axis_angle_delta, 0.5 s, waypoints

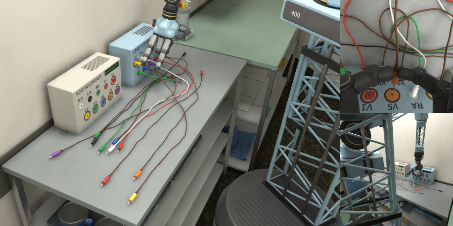R 380 -539 112, 15 -2 -99, 77 63 10, 3, tips 0 -15 156, 30 114 166, 0 11 159, -30 123 159. Base. Camera 1052 678 790, -42 -70 -57, -87 49 4

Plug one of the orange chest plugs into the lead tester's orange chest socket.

position: 0.5 -0.2 -0.7; rotation: 0.05 -0.34 0.94 1.5; gripper: 0.0; thumb: 0.0 2.0 -1.4; index: 0.0 0.6 -0.5; middle: 0.0 -3.2 -2.5; ring: 0.0 0.4 -0.4
base: 0.0 0.0 0.0
